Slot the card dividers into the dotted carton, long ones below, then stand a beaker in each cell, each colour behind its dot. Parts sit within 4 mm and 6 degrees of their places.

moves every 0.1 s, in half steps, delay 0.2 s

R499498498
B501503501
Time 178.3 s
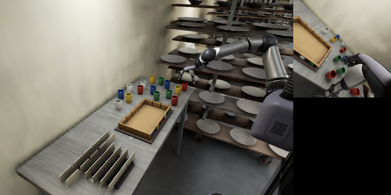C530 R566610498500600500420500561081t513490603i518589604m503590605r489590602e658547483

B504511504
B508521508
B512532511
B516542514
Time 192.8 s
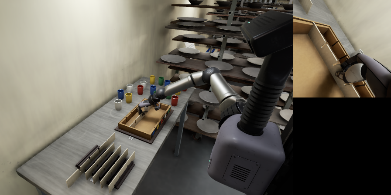C530 R499664480492600503403492523000t513536603i518549605m503546603r489545601e587584458

R501498498t499500500i500499500m500499500r500501500
R501496498t500499500i500502500m500502500r500502500
R501492498t500498500i500503500m500503500r500504500
R501480498t500496500i500504500m500504500r500504500
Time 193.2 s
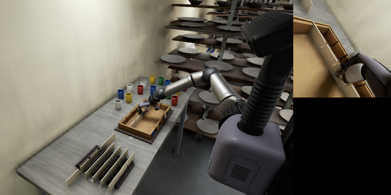C530 R499664480492600503403492523000t513535603i518549605m503546603r489545602e587584458

R501466498t500496500i500504500m500504500r500504500
R499446496t500493500i500502500m500503501r500506500
R496428491t500494501m500503502
R483424471t500495501i500500501m500503502r500504501
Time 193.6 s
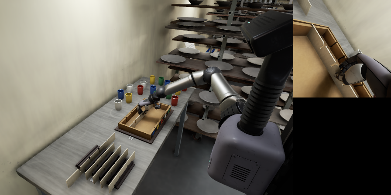C530 R499662480492600503403492523007t513532604i518553605m503550603r489550601e588583458

R467430446t500496501e489462489
R449454418501500498500
R436474400499500498500
R430490390499500496500
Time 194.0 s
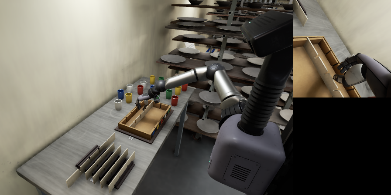C530 R497649476492600503403492523015t513526604i518554605m503554605r489555602e590578457

R427496387e412464464
R429500388499500498500
R429500388499500498500
R429498388
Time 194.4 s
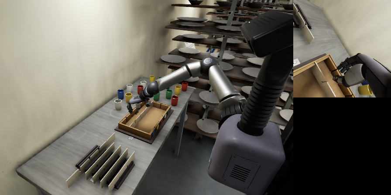C530 R485646457495600503403494523017t513524605i518554606m503554605r489555602e576569451

R427498385499500498500
R427498385e419500447
R429498386499500498500
R429498388499500498500
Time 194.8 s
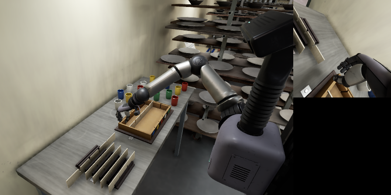C530 R471646435497600502403496523017t513524605i518554606m503554605r489555602e557565439

R429498388499500498500
R429498386499500498500
R429500386e432530430
R433510393498500499500
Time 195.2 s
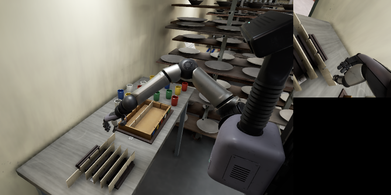C530 R460646417498600501403498523017t513524605i518554606m503554605r489555602e547567430

R440522405498500499500
R458530433
R477532463
R493522486
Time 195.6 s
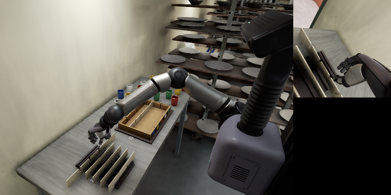C530 R447649396500600500403500523017t513524605i518554606m503554605r489555602e533575415

hold
hold
hold
R501498498
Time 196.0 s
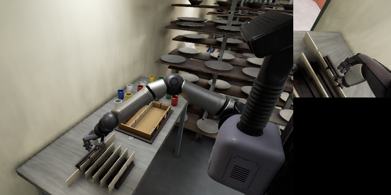C530 R445653393500600500403500523017t513524605i518554606m503554605r489555602e531577413

R500500500
R500512500
R501526498
R501542498
R501548498
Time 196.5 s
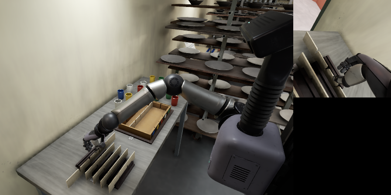C530 R445654393499600500403499523017t513524605i518554606m503554605r489555602e531578413

R502542501
R502528499
R502514499
hold
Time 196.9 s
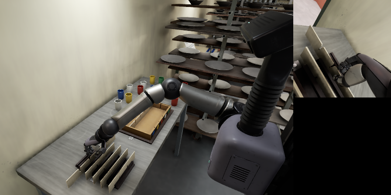C530 R445661393500600500403500523017t513524605i518554606m503554605r489555602e530581412

hold
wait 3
R502498501
hold
hold
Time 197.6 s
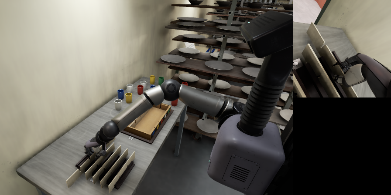C530 R445663393499600500403499523017t513524605i518554606m503554605r489555602e529582411

hold
Rt499502500i500498500m500498500r500498500
Rt500504500i501497499m500497499r499498500
Ri501496499m500497499
Rt500505499i500496499m500497498r500498500
Rt500505499m500497499
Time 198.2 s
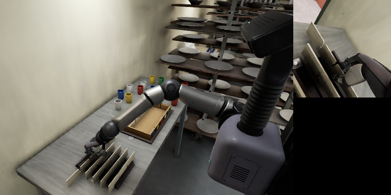C530 R445663393499600500403499523014t513526605i518552605m503553605r489554602e529582411

Rt501505499i500498499r500498500
Rt501504500i500497500m500498500r500498500
Rt501504499m500498499r500498500
Rt501505499i500498500m500497499r501498500
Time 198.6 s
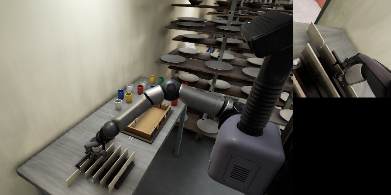C530 R445663393499600500403499523005t513531604i518549604m503549603r489552602e529582411

Rt500506498i499496499r501497499
Rt500506498
Rt500507498m500498500r500497499
hold
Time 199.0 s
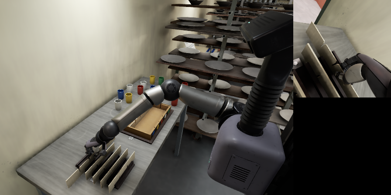C530 R445663393499600500403499523000t514534604i518548605m503546603r489549602e529582411

Rt500506498m501498499r500498500
Rm501497499r500498500
hold
hold
R502496499e502504509
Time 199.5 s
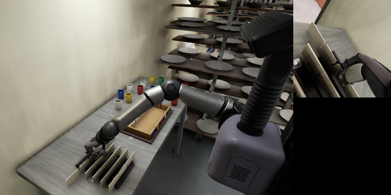C530 R445663393499600500403499523000t513535604i517548605m504545603r489545601e529582411

R502490499e503502511
R502480499e502494507
R500466500
R501450498
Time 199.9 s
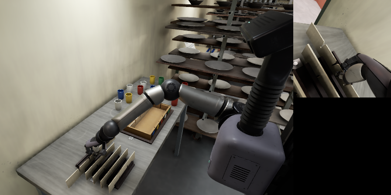C530 R445662393500600500403500523000t513535604i517548605m504545603r489545601e530583412

R502436499
R505426503501500498500
R522434520
R540450544
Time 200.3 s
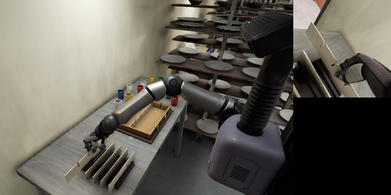C530 R445654393499600500403499523000t513534604i517547605m504545603r489545601e531578413

R562470570e555456564
R578484589e567460576
R588494598e576466580
R592498599e581472575
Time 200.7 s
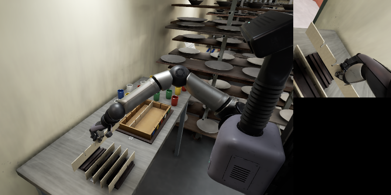C530 R452645402500600500403500523000t513534604i517547605m504545603r489545601e537570420

R590500598
R590500598
R590498598
R590498598e598500561
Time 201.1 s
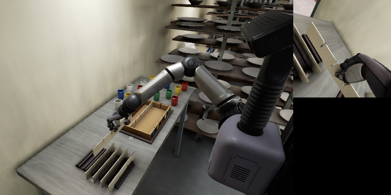C530 R470645423500600500403500523000t513534604i517547605m504545603r489545601e555564437

R590498598
R589500600
R587500600
R587498600e606530539
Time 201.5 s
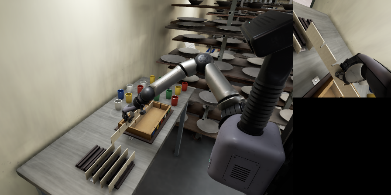C530 R484645440500600500403500523000t513534604i517547605m504545603r489545601e569564445

R588498598e609540535
R588500598e608550529
R585506593
R575512584
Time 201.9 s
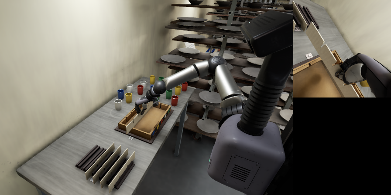C530 R499645458500600500403500523000t513534604i517547605m504545603r489545601e588568453

R554520560
R532524535
R515520514
hold
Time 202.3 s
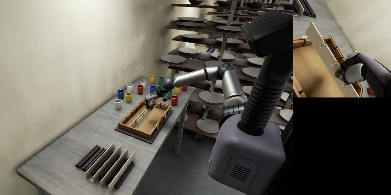C530 R512647473500600500403500523000t513534604i517547605m504545603r489545601e603578456

hold
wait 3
R497498497
hold
hold
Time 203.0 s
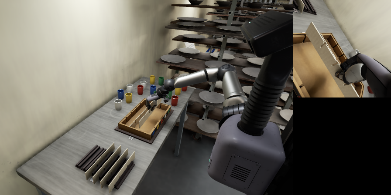C530 R513650474500600500403500523000t513534604i517547605m504545603r489545601e604579456

hold
R501502496507502506500
R503506495514506510500
R502508492512506509500
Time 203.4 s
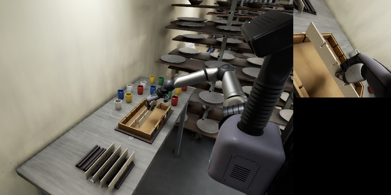C530 R512650474500600500403500523000t513534604i517547605m504545603r489545601e603579456

R502508494507502506500
R499508496501498502500
R501508498500496500500
R501506498500494500500
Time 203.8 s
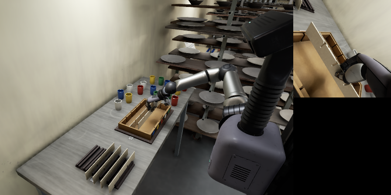C530 R513651474495600507404494526000t513534604i517547605m504545603r489545601e605579456

R499504498500494500500
R499504496500494500500
R497504495500494500500
R499506498498498501500
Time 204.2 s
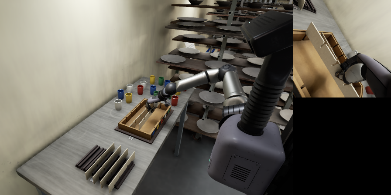C530 R513652474495600506403493523000t513534604i517547605m504545603r489545601e605579456

R501508498495502503500
R502508499
R502506499496502501500
R504502499498502501500
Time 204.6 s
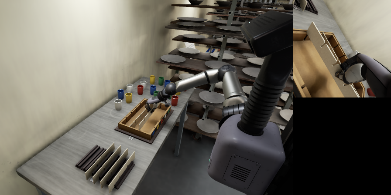C530 R512654473494600505403493521000t513534604i517547605m504545603r489545601e605580457

R504502499
R502504499499504502500
R498508499
hold
